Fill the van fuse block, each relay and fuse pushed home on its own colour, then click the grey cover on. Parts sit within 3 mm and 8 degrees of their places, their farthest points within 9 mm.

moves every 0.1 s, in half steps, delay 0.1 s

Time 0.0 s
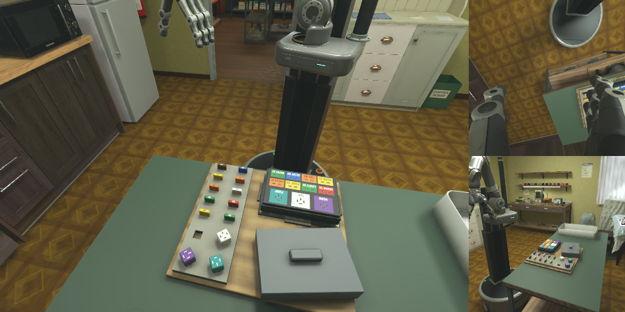C543 R457556456500600500584500446152t500408676i530590678m500590678r470590678e542453493

hold
B505500500
B517500500
B533500500
B545500501
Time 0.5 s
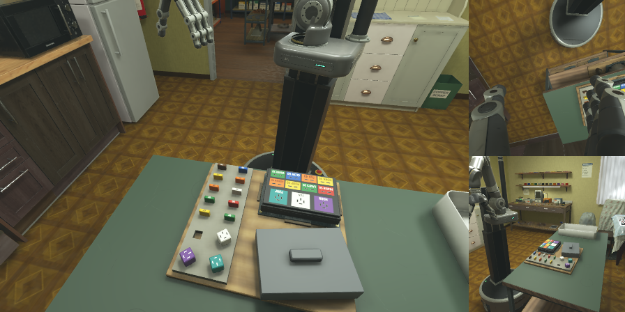C543 R455555453500600499584500446152t500408676i530590678m500590678r470590678e541453491

B551500501
B549500501
B540500500
B527500500
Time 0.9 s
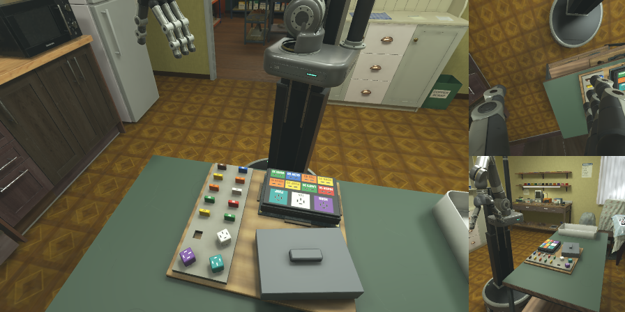C543 R443556433500600500584500446152t500408676i530590678m500590678r470590678e529453473

B512500500
hold
hold
hold
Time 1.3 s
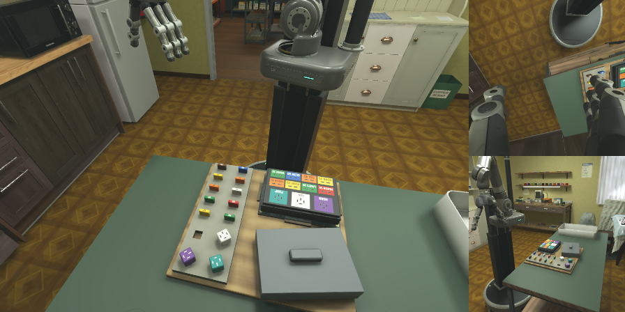C543 R440556430500600500584500446152t500408676i530590678m500590678r470590678e525453467

hold
hold
hold
hold
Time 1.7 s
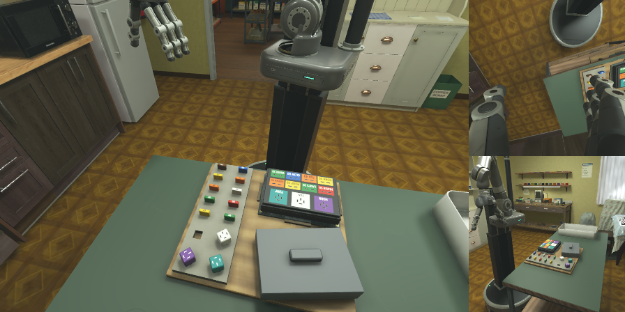C543 R440556430500600500584500446152t500408676i530590678m500590678r470590678e525453467

hold
Ri500502499r500502499
Ri500511495r500511495
Ri500517491r500517491
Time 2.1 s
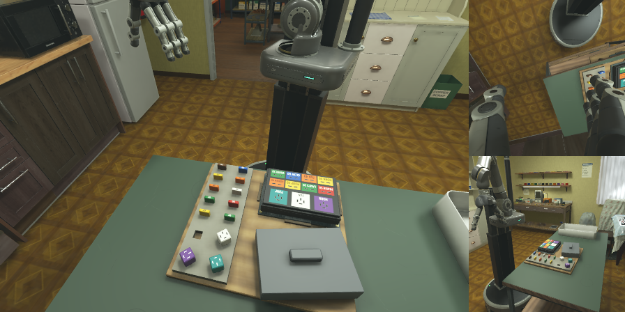C543 R440556430500600500584500446152t500408676i530591678m500590678r470591678e525453467

Ri500523487r500523487
Ri500521487r500521487
Ri500519487r500519487
Ri500512491r500512491
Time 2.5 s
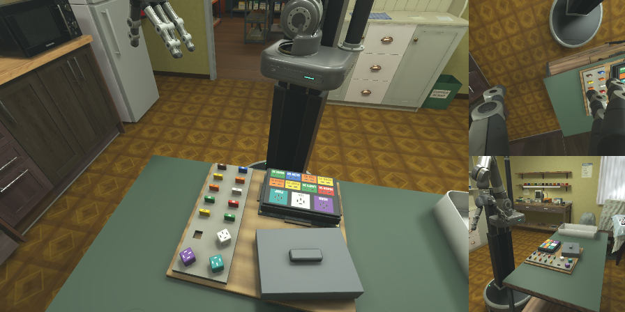C543 R440556430500600500584500446152t500407676i530616664m500590678r470616664e525453467

hold
hold
Rt500493495m500500499
Rt500498499m500486505
Rt500522508
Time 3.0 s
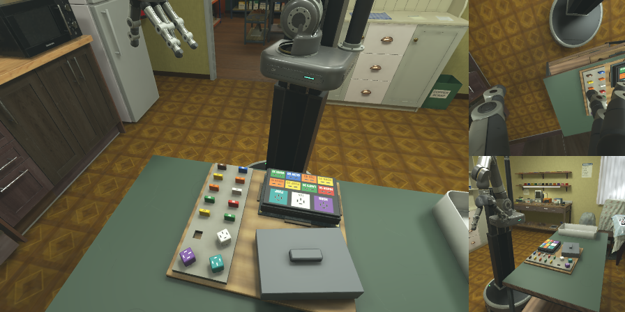C543 R440556430500600500584500446152t500407675i530624658m500590678r470624658e525453467

Rt500521508m500486504
Rt500522508m500485504
Rt500522506m500485503
Rt500522505m500485503
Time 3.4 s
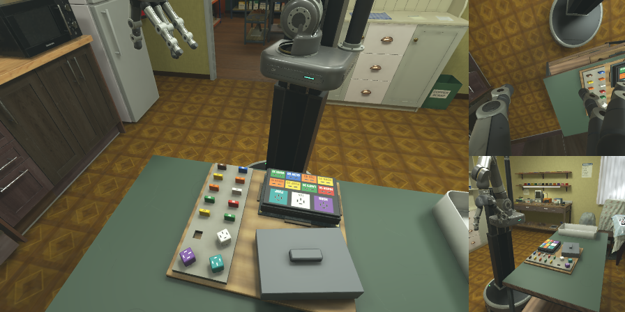C543 R440556430500600500584500446128t500423681i530624658m500574683r470624658e525453467

Rt500520504m500485502
Rt500514501m500485501
Rt500510501m500485501
Rt500507500m500485500
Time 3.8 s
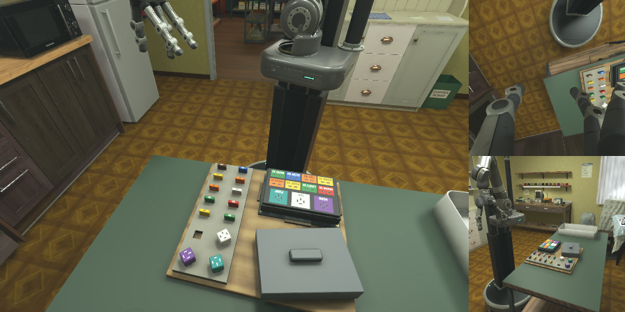C543 R440556430500600500584500446089t500444686i530624658m500556686r470624658e525453467

Rt500508499m500485499
R502502496500498500500t500497498m500497497
R507512481503490500500t500527493m500474493
R516522463507480502500t500527492m500479493
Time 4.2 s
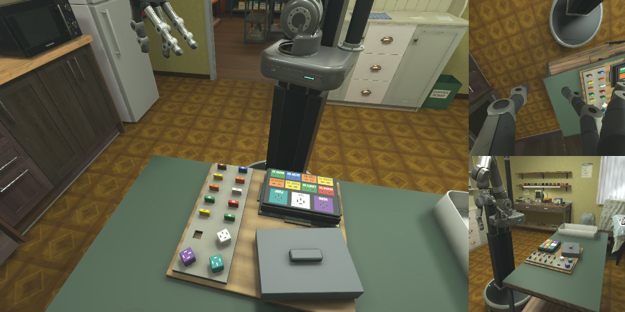C543 R440556429500600500585500447065t500451686i530624658m500539685r470624658e525453467

R523532447510472502500t500524492
R525536440513466503500t500513494
R526538437513464503500t500506496
R526538437510466502500
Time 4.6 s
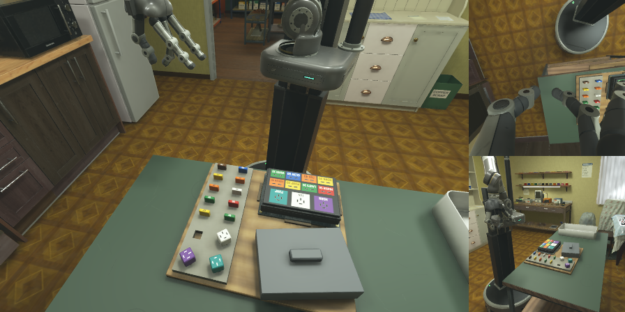C543 R445562419498600507594504465020t500476678i530624658m500519679r470624658e522454464

R527538436510466502500
R529538437511466504500
R529538437513466503500
R527538436511464501500
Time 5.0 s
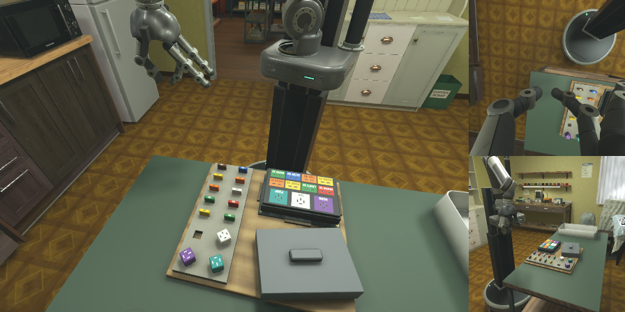C543 R451571405493599514599508491016t500479676i530624658m500519679r470624658e515457459

R526538437510464502500
R527538439510466502500
R529538437511466504500
R527540436511466504500
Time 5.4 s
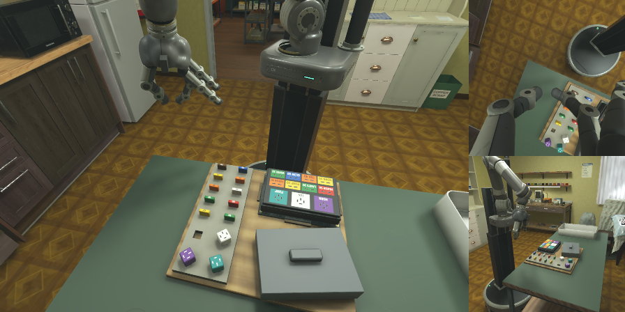C543 R457580391487597521598509519016t500479676i530624658m500519679r470624658e507461451

R527540439510466502500e468530452
R527538439510464502500e472532451
R527538439510464502500
R528540440511466504500
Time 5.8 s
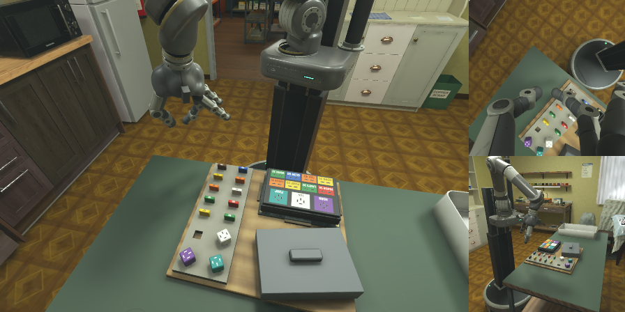C543 R462588377479595524589508545016t500479676i530624658m500519679r470624658e500468439

R528540440511466504500
R527540439510466502500
R525542440510466502500
R527542441511464504500
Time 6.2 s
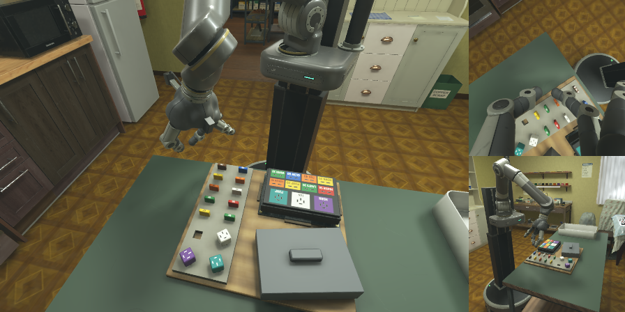C543 R468597364471592526574505568016t500479676i530624658m500519679r470624658e498476425

R527542441511464504500
R527542441510466502500
R526546444510466502500e504544445
R523548447510464502500
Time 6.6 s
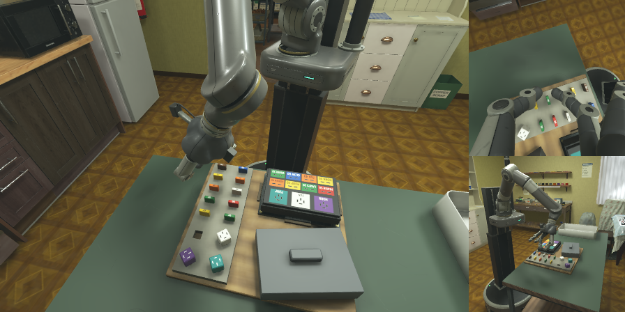C543 R474607351462589525553499585016t500479676i530624658m500519679r470624658e499484411

R521554454510464502500
R517560465510468502500
R510556481507480502500
R502546496
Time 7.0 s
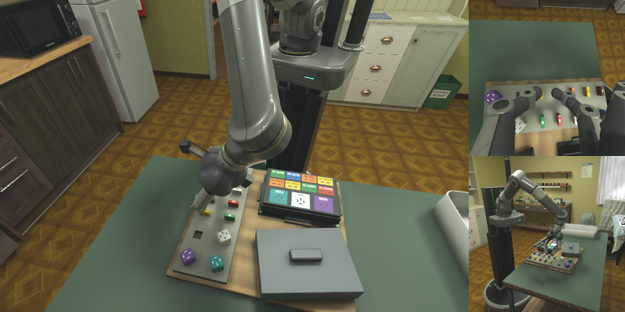C543 R478619340455586521529492595016t500479676i530624658m500519679r470624658e501495400

R498526501
hold
hold
hold
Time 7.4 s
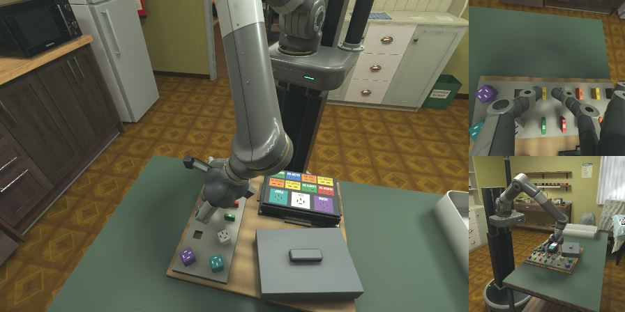C543 R479625340453586521526491596016t500479676i530624658m500519679r470624658e501499397

R500510500
R502522499
R502526499500498500500e492520494
R502526499
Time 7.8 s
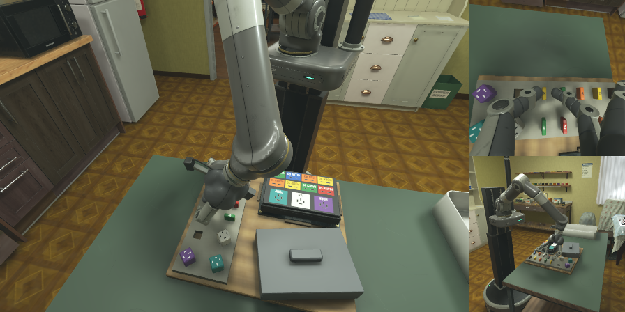C543 R479627340453586521526491596016t500479676i530624658m500519679r470624658e501500396

R499522498
R500520497
R502512499
hold
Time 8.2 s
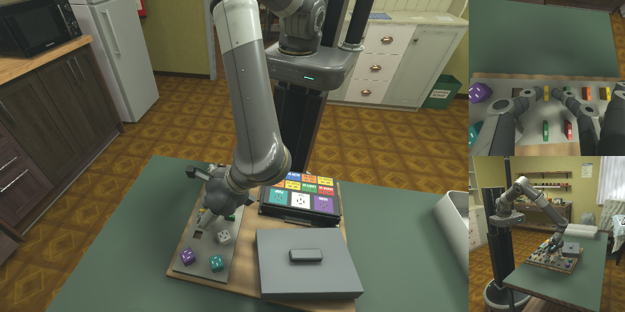C543 R479633339453586521525491596016t500479676i530624658m500519679r470624658e500504394

R500502503
hold
Rt500504500m500495499
R500500503m500494499
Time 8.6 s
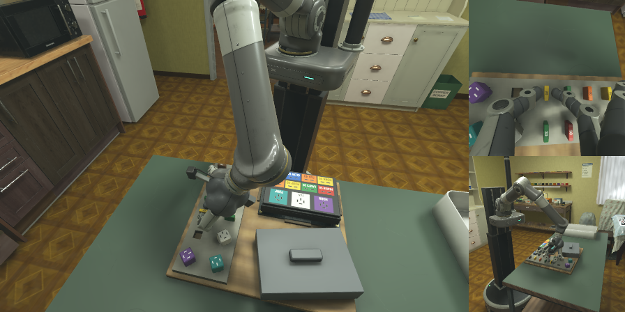C543 R479633339453586520525491596016t500479676i530624658m500519679r470624658e500504394

R500498503500502500500t500505500m500494500
Rt500505500m500495500
Rt500505500m500495500
Rt500503498m500494497
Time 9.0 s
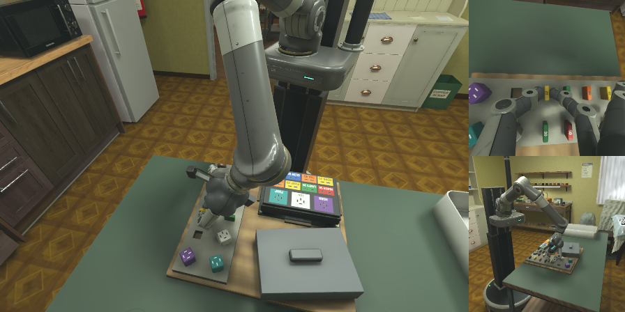C543 R479633339453586520526491596007t500483676i530624658m500514678r470624658e500504394

R500494500t500511495i500497502m500481491r500497502
R500472500t500519490i500494505m500470483r500494505
R503444500t500521489i500491508m500468482r500491508
R519424505t500521490i500493506r500493506
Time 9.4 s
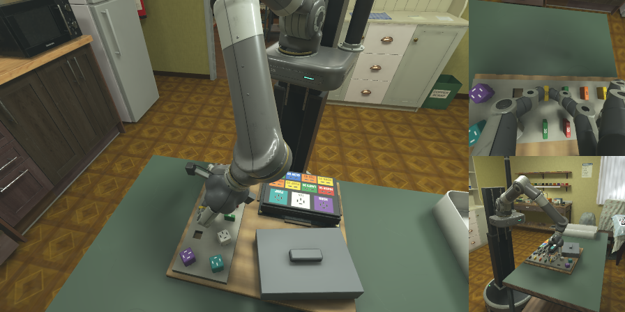C543 R479629339453586520526491596003t500485675i530617664m500511677r470617664e500502395

R540422511i500494504r500494504e519446526
R569444518i500495504r500495504
R592472523
R603490524
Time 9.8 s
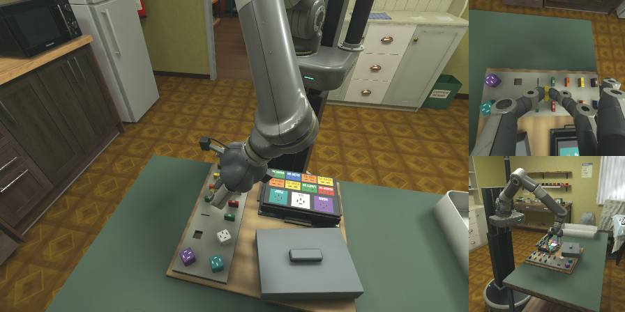C543 R490615342453586520526492596002t500485675i530608670m500511677r470608670e504490400

R603496524
R601498525i500499500r500499500e528492487
R603498527
R603498527i500497501r500497501
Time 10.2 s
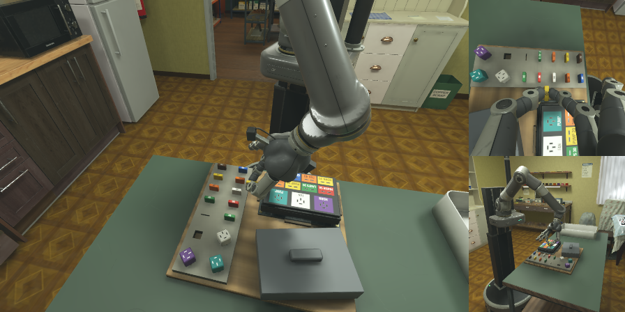C543 R513613348453586520526492596002t500485675i530608670m500511677r470608670e512486398

R604498525502500499500i500494503r500494503
R603498527i500493504r500493504
R601498525i500492504r500492504e536504481
R601498525e536508478
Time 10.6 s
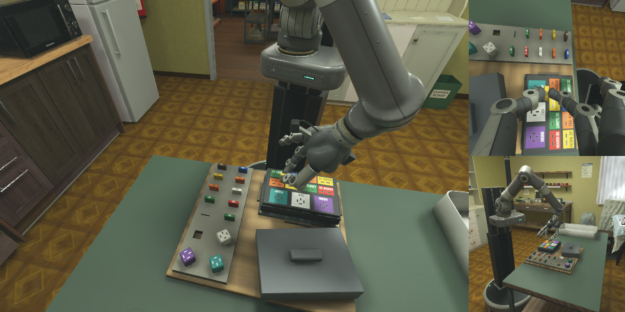C543 R536613353453586520526491596002t500486675i530602673m500511677r470602673e521485394

R601498525e541510477
R594500523i500496502r500496502
R582506520
R561518514
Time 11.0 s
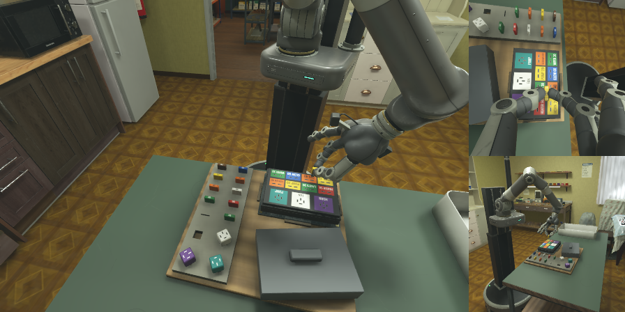C543 R556613358453586520526491596002t500486675i530597675m500511677r470597675e530487390

R540528511
R519530505
R505526503
R498516501
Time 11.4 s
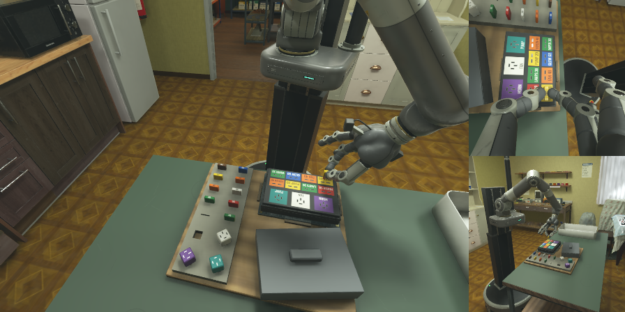C543 R566619361453586521526491596002t500486675i530595677m500511677r470595677e536492385

hold
hold
R500500500
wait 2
R501504502500498500500
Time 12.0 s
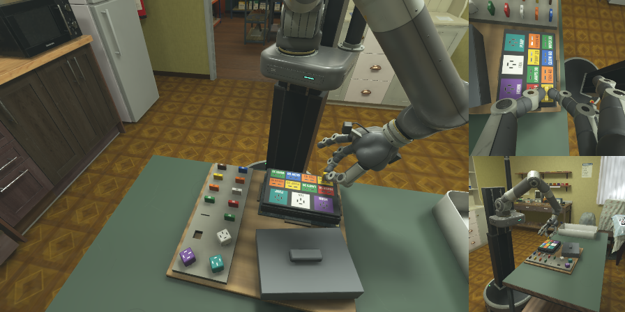C543 R565620361453586521526491596002t500486675i530594677m500511677r470594677e536493384

R501506502
R501510502
R500512500
R500514500
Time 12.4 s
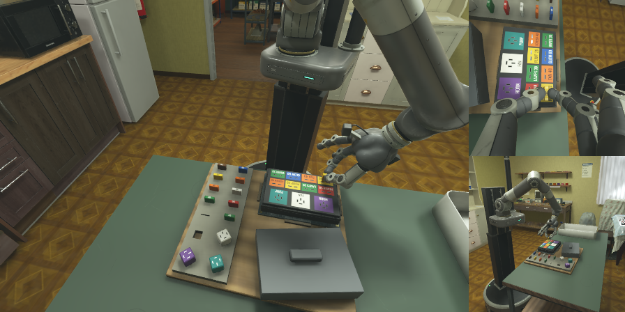C543 R566622361453586520525491596002t500486675i530594677m500511677r470594677e536494383

R500516500
R498512501
Re492508496
hold
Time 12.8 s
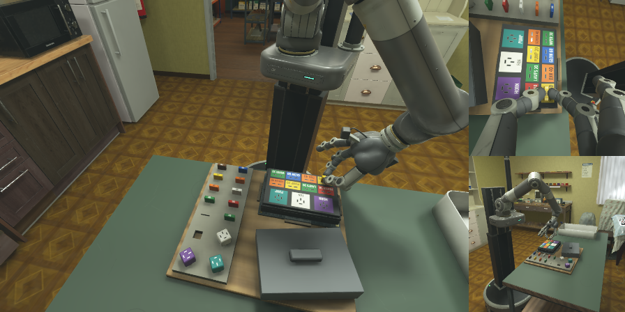C543 R566624361453586520525491596002t500486675i530594677m500511677r470594677e537496382

hold
R500510500
R500518500
R500522500
